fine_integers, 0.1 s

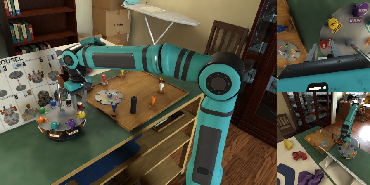R 595 232 931, 0 0 -100, -21 98 0, 42. Camera -179 600 1523, 62 -58 -53, -65 -76 7
59495,23205,93131,3324,-31196,26,4211

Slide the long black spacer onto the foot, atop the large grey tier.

58913,21716,96195,3325,-31197,25,4211
